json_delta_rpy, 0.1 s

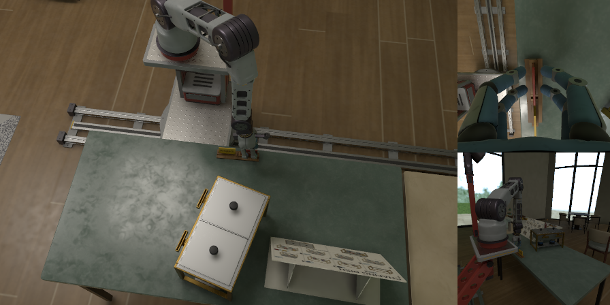R 455 340 60, -1 18 -98, 100 5 0, 22, tips 19 -19 147, 18 19 147, -18 19 146, -18 -19 147. Base. Camera 1263 372 1607, -45 -7 -89, -15 99 0

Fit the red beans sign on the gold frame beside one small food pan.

{"arm": {"grip": 0.10, "thumb": {"thumb_x": 0.0, "thumb_y": 1.5, "thumb_z": 0.0}, "index": {"index_x": 0.0, "index_y": -2.0, "index_z": 0.0}, "middle": {"middle_x": 0.0, "middle_y": -2.0, "middle_z": 0.0}, "ring": {"ring_x": 0.0, "ring_y": 1.5, "ring_z": 0.0}}}
